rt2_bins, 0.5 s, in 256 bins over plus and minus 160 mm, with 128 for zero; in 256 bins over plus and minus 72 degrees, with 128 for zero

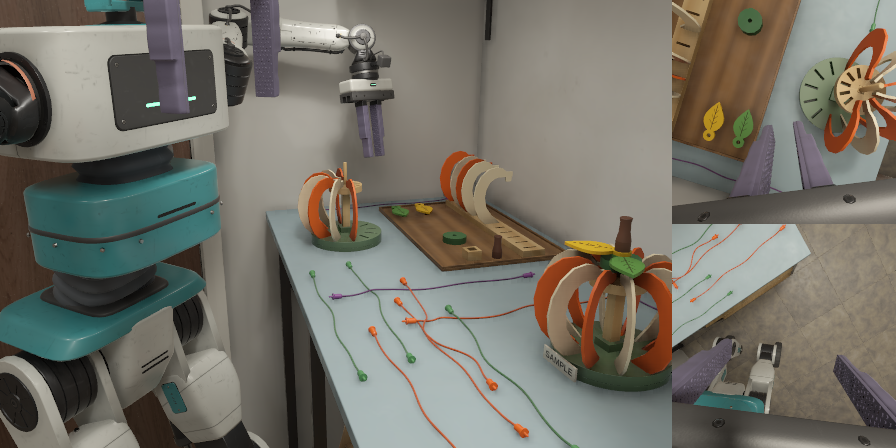R 397 -191 404, 0 0 -100, 0 -100 0, 128. L 166 635 180, 19 -13 -97, -39 -92 5, 24. Base. Camera 770 -661 459, -46 84 -30, 88 47 -2

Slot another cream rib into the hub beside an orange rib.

0 128 128 128 128 128 128 0 210 205 130 133 130 197 207 128 128 128
